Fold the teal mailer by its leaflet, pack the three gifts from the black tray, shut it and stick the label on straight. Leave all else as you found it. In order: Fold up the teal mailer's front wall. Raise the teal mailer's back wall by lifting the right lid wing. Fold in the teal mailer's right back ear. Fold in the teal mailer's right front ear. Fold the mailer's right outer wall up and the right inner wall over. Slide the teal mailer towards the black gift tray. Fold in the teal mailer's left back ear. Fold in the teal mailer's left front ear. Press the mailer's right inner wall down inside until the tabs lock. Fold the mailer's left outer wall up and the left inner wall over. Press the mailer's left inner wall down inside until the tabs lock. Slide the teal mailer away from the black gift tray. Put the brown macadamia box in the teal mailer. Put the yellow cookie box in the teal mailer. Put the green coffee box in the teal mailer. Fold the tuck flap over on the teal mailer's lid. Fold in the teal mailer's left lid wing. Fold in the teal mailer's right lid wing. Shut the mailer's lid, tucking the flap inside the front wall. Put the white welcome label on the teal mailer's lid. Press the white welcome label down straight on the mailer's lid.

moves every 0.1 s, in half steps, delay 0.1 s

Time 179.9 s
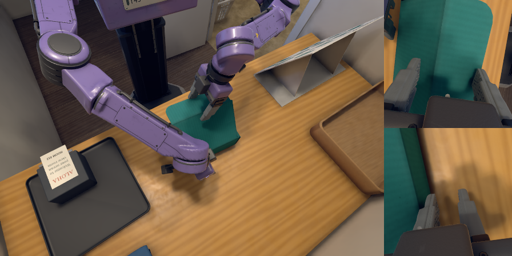C564 R526666295528595514544500410028e442588330 L516633330472595487456500590071e578600405

hold
L500500500
hold
hold
L499516504495498496500
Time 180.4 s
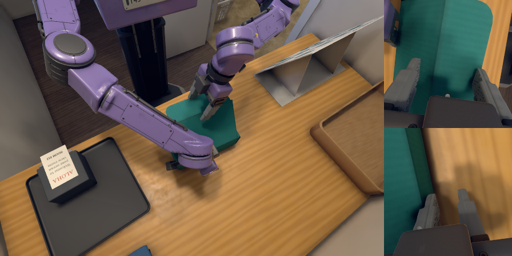C564 R528667298527595514545500411028e444589331 L516633330472595487456500590071e578600405

L496532507489498495500e506528516
L495546509484496491500e508538523
L495550509480496490500e509542527
L499550504478496490500e507540527
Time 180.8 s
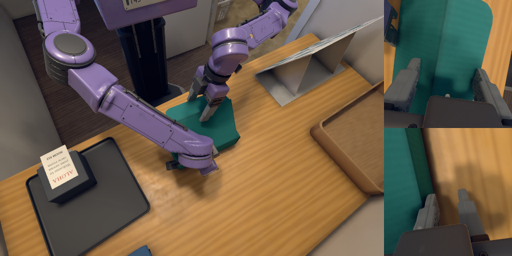C564 R528667298527595514545500411028e444589331 L515638331475595481454506589071e579603407

L500550500478496490500
L504544493482498491500
L507538489486498492500
L509532484
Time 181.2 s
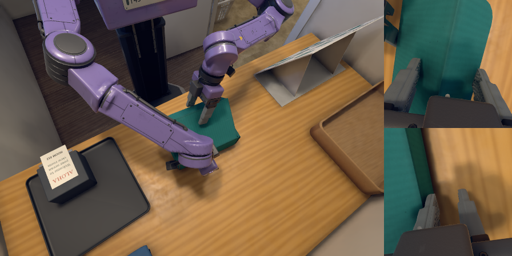C564 R528667298527595514545500411028e444589331 L515645331481593470453518587071e580609410

L511528482
L509526482
L508524486502500501500
L505522489504500501500
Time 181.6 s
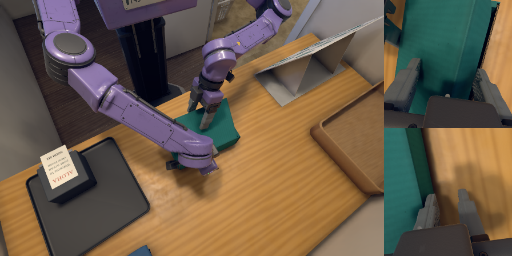C564 R528667298527595514545500411028e444589331 L517649328482593467453521586071e579611411

L504522495504500501500e492514500
L500522500504500501497
L499524504503502503508
L495522509
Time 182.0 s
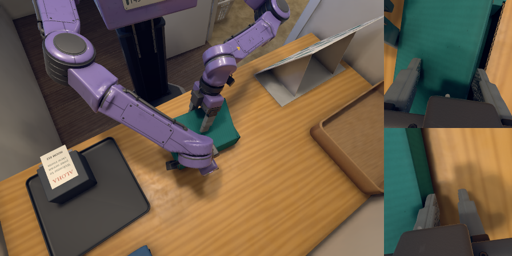C564 R528667298527595514545500411028e444589331 L517652328482593468453520586069e578612411

L495522509
L495522511502500501500
L493520511
hold
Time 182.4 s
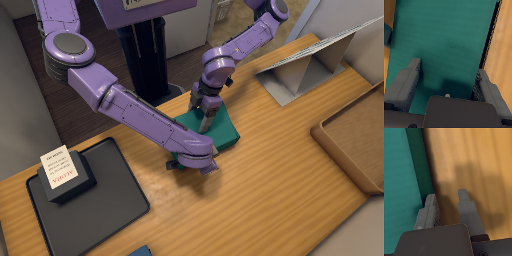C564 R528667298527595514545500411028e444589331 L517655329481593468454520586071e578614412

L496510507
R500500500
hold
hold
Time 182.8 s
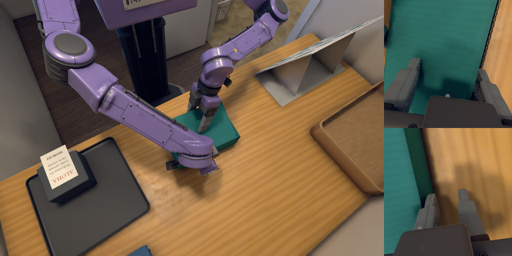C564 R528667298527595514545500411028e444589331 L516656330482593468454521586071e579614413

hold
L492508508502500501519
L486512513500500500500
L486518515
L491520512
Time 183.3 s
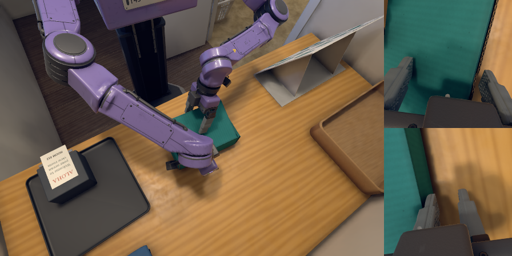C564 R528667298527595514545500410028e444589331 L515657330482593468454521586091e579614413

L494528509e496518507
L496528505
L497528503
L498524501
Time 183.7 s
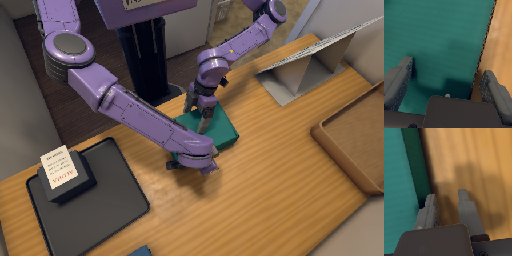C564 R528667298527595514545500411028e444589331 L514660332482593467454522586091e578616414

L498522501
L498516501
hold
hold
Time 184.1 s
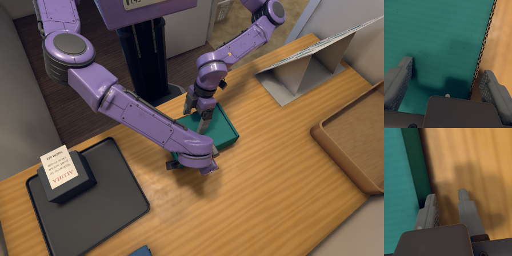C564 R528667298527595514545500410028e444589331 L514663332482593467454522586091e578618414

L498506499
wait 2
R495482486 L498480499
R488458474 L504452501e508480494
R474418466 L538424506508500502500e524462502
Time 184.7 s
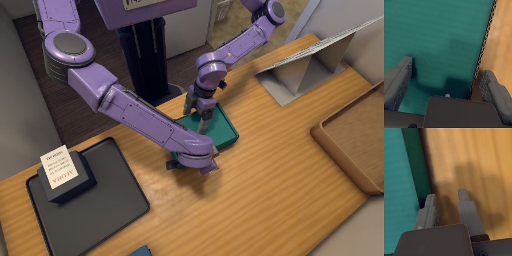C564 R528667298527595514545500411028e444589331 L514663332482593467454522586090e578618414

R463386469500500500512 L577412515514500502500e538450514
R453364473 L615418521521502499500e548444528
R451358476 L636428525523502500460e549444534
R451358476 L648436526525504500460e546446537
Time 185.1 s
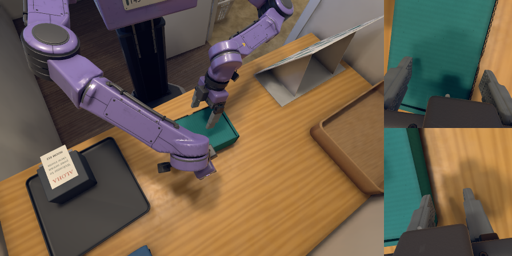C564 R523651292528595513544500410040e438581329 L523651334482594473454516587090e583611416

R451362476 L651440524525502500460e540448536
R458378480 L631446523523502500460e530454527
R465404484 L603458518518502501465
R477440492 L563474511
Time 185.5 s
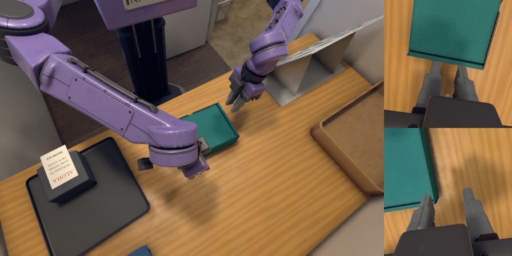C564 R515629288528595513544500410040e430570328 L547641337481597486455505589010e590602422

L534488505
L512496503502500499500
L504498501
hold
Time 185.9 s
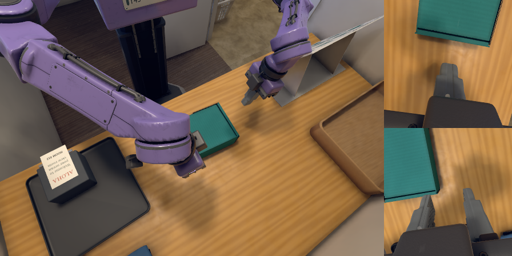C564 R512621287527595514545500410040e429567329 L555638339481598491456500590000e591599423

hold
R499502502
R497506503505504497500
R491516510514512495500
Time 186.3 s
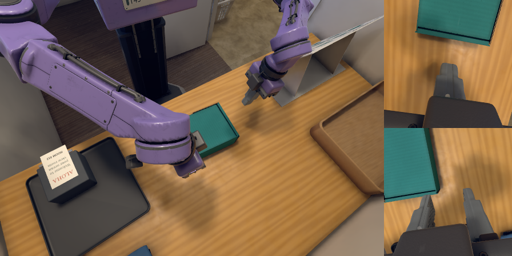C564 R512622288527595514545500411040e429567329 L555638339481598491456500590000e591599423

R483526518527522493500e469524492
R473536530539534492500e453534489
R465542538553544489500
R456546548567556489500
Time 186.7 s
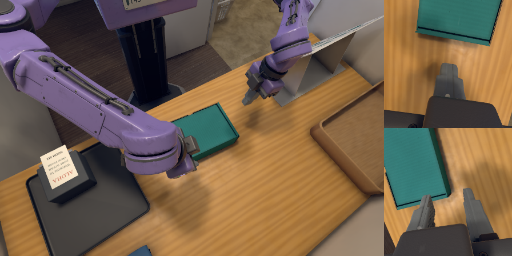C564 R510626291533591524533513406040e425570327 L555638339481598491456500590000e591599423

R448546554581566491500
R440542560595576493500e396560503
R432534560609584496500e385564512
R424524558622590500500e370566527
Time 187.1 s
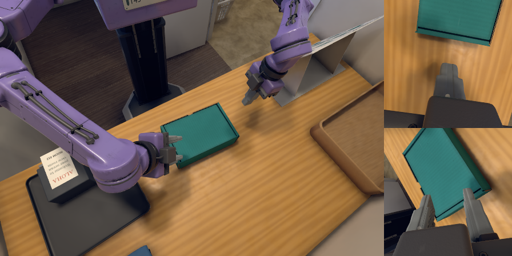C564 R501633299551573545500553415040e411577326 L555638339481598491456500590000e591599423

R414510551634594503500e362562541
R405498543645594506500e361556555
R395488529656594507500e358542571
R386480515666592506500e360532588
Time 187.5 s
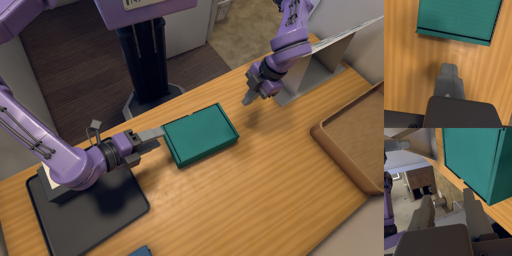C564 R488635308577536552469593482040e390587332 L555638339481598491456500590000e591599423

R373478501673588503500e364516604
R362478488677584498500e373502615
R352480481678580492500
R345484476676576486500
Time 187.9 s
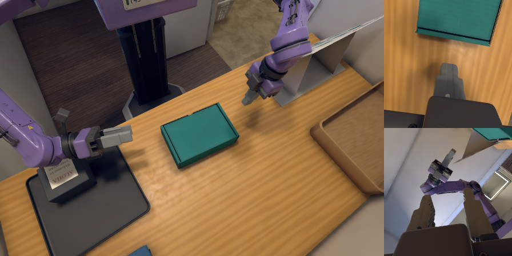C564 R467632308597499522483561577040e367591347 L555638339481598491456500590000e591599423

R340488477670574478500e414448634 Le500502500
R340494479662570469500e434434629
R342498486651568462500e452424622
R348500494638566457500e469416614
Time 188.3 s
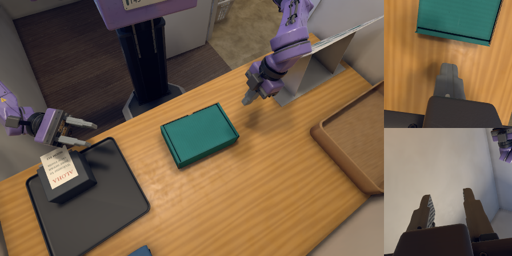C564 R442630304596489473523471593040e352584369 L555638339481598491456500590000e591599423

R358502503624564455500e484412605
R369504510610562453500e495412596
R384504516596558453500e504418586
R399504520582552456500e512424572
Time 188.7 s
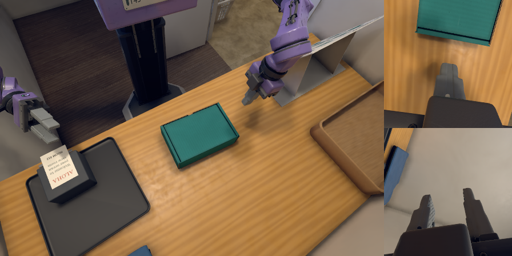C564 R419630304577500436533414539040e348570387 L555638339481598491456500590000e591599423

R415504523567546460500e517432559
R430502520553540467500e518442546
R447502519540532474500e517454536
R463500513528524481500e514466526 L500500500
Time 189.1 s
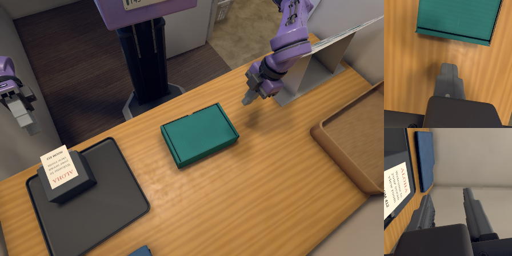C564 R405631308559513420517401497040e350558397 L555638339481598491456500590000e591599423

R477500508518514488500
hold
R496500501
hold
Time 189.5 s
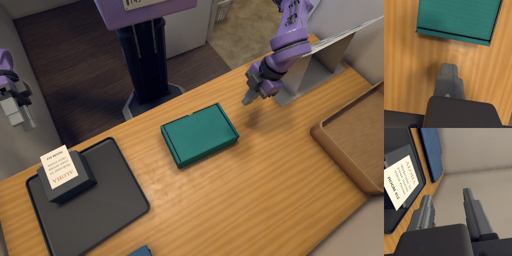C564 R401631309553517417509402485040e352554401 L555638339481598491456500590000e591599423

hold
R502518501500500500483
R502540499
R501570496
R499592496e480564437
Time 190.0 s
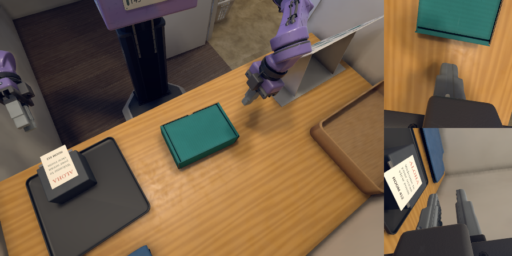C564 R401634309553517417509402485023e351556400 L555638339481598491456500590000e591599423

R501608496500498500500
R504612495
R510596486
R517574476
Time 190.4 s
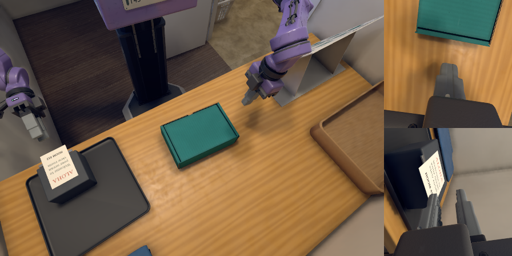C564 R401651308554517418509401486023e348567389 L555638339481598491456500590000e591599423

R525546463499500502500
R530526458
R527510460
R522504466
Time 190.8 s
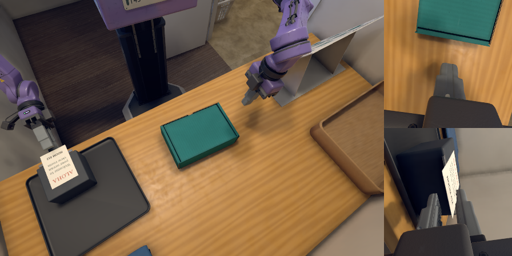C564 R405659303554517418509401486023e349576380 L555638339481598491456500590000e591599423

R514500479
R507500489500500500477
hold
hold
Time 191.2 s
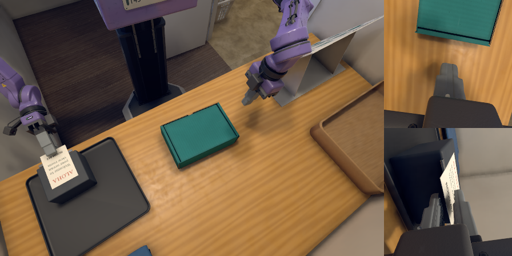C564 R407660299554517418510401486004e349578378 L555638339481598491456500590000e591599423

hold
hold
R498504501
R497496503
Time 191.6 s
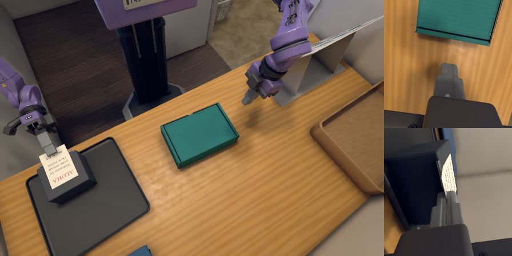C564 R408658299554515417508401487000e349579378 L555638339481598491456500590000e591599423

R493482511e497476520
R489466518e495464532
R482448528e496450546
R489440532499498502500
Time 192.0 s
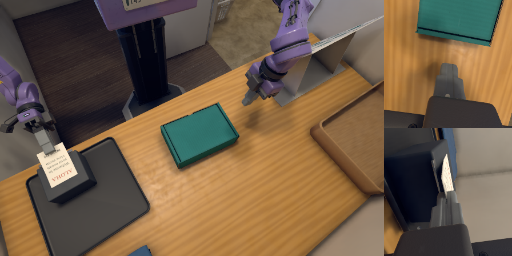C564 R406656300554517418509401486000e349576380 L555638339481598491456500590000e591599423

R540450521493490502500
R600470506486480505500
R649486499482474504500
R670492501481472503500e512558425
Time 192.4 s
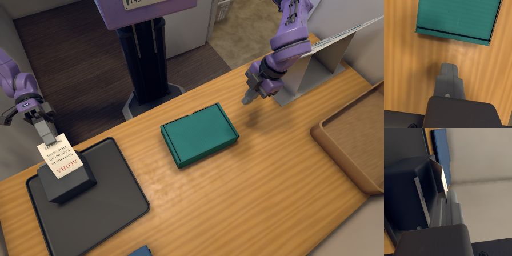C564 R414648304559515420512401491000e348571385 L555638339481598491456500590000e591599423

R675492512480476499500e520562412
R674490522480480497500
R671490534481484495500
R667492541483488493500
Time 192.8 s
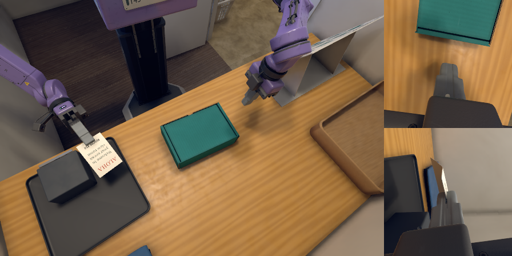C564 R442647305569506428512401503000e351582372 L555638339481598491456500590000e591599423

R664492546486492492500
R662494552490498491500
R660492558492504490500
R657492563496510491500e616606417
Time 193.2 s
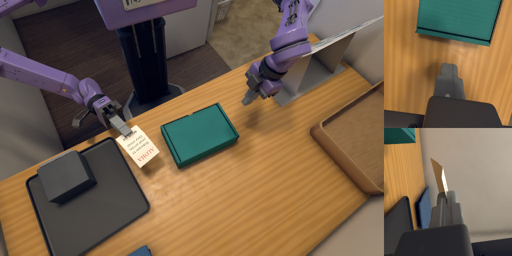C564 R469646313572497430507401512000e361595356 L555638339482598491456500590000e591599423

R654494565500516492500e632618434
R648496565508522494500
R640498563519530497500
R627500557531536502500e648640521
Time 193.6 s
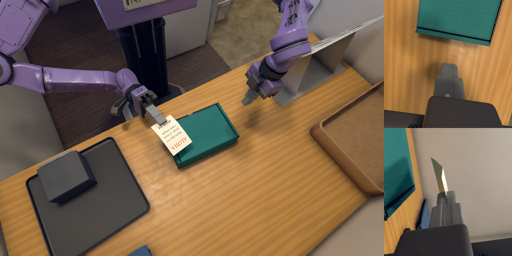C564 R494645323565494424503401511000e381613343 L555638339482598491456500590000e591599423

R601504546541536511500e617650573
R575506535548532515500e587662636
R544514520543526516500e560642661
R519528507530518510500e533598637
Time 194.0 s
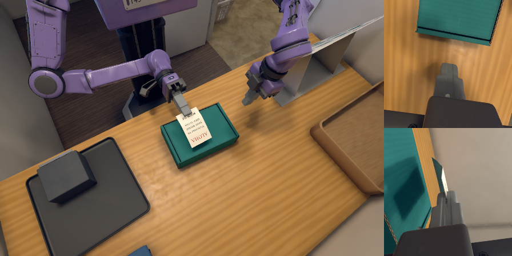C564 R511645330549514414508401488000e402636351 L555638339481598491456500590000e591599423

R502542499e510554594
R497548497e494528559
R499546498e490516539
R500538500e491508525
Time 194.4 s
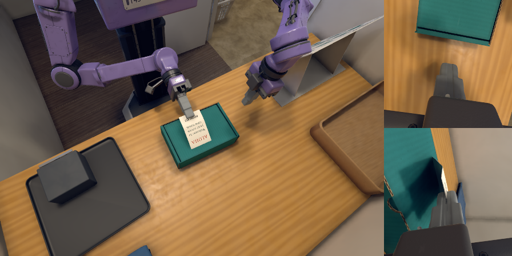C564 R512651330543525413511403478000e406649370 L555638339481598491456500590000e591599423

R500526500e495504511
hold
hold
hold
